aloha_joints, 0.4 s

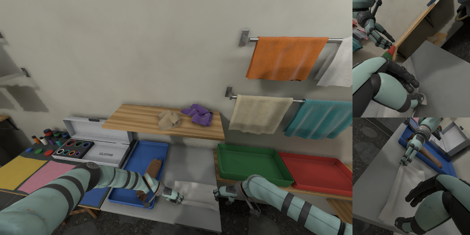R joints 28 49 -56 94 95 -52 -27, 368 -165 92, -8 2 -100, 29 96 0, 30, tips 13 18 104, 18 61 105, 4 61 105. L joints 51 31 -104 64 -3 33 36, 360 51 16, 0 -34 -94, -2 94 -34, 11, tips 13 -29 104, 18 -53 105, 4 -53 105. Torso joints 402. Base. Head 9 36. Camera 84 12 770, 80 12 -59, 15 -99 0
[0.883, 0.539, -1.816, 1.122, -0.054, 0.576, 0.624, 0.14, 0.013, -0.029, 0.104, 0.018, -0.053, 0.105, 0.004, -0.053, 0.105, 0.491, 0.862, -0.975, 1.647, 1.653, -0.906, -0.479, 0.37, 0.013, 0.018, 0.104, 0.018, 0.061, 0.105, 0.004, 0.061, 0.105, 0.402, 0.000, 0.000, 0.000, 0.149, 0.621]

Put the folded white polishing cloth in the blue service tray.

[0.945, 0.559, -1.856, 1.214, -0.032, 0.462, 0.705, 0.66, 0.012, 0.002, 0.103, 0.018, -0.070, 0.105, 0.004, -0.068, 0.105, 0.484, 0.894, -0.966, 1.678, 1.644, -0.897, -0.428, 0.37, 0.013, 0.018, 0.104, 0.018, 0.061, 0.105, 0.004, 0.061, 0.105, 0.402, 0.000, 0.000, 0.000, 0.149, 0.622]
